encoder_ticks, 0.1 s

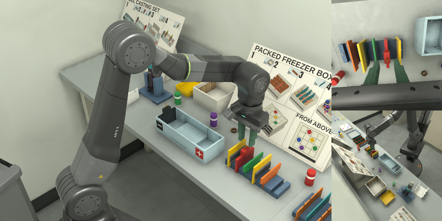R joints 31 33 76 0 70 -13, 474 -321 124, 0 0 -100, 30 95 0, 30. Torso joints 349. Camera -369 -595 906, 66 45 -60, 52 -85 -6
2397,2428,2914,2051,2849,1898,30,349

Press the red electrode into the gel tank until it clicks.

2397,2430,2918,2048,2840,1900,30,349
